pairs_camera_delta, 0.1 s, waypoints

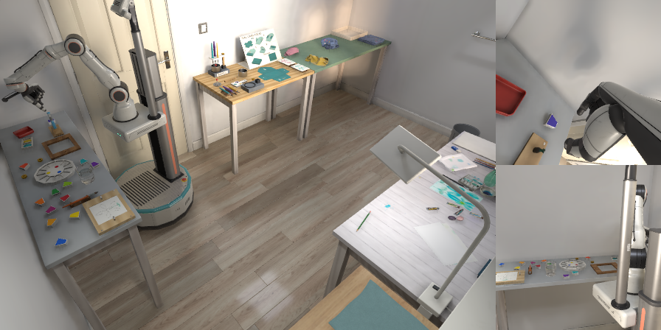R -1350 -388 2114, 29 55 78, -58 -55 60, 40, tips 22 24 177, 21 109 178, 9 62 105, -14 57 94, -31 55 85. Base. Camera 1196, 0 -77 -64

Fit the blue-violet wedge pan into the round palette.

position x=-9 y=+31 z=+71 rotation rx=+5.4 ry=+4.4 rz=-8.5 grip=+1 thumb thumb_x=+0 thumb_y=-1 thumb_z=+0 index index_x=+0 index_y=+0 index_z=+0 middle middle_x=+0 middle_y=+0 middle_z=+0 ring ring_x=+0 ring_y=+0 ring_z=+0 little little_x=+0 little_y=+0 little_z=+0
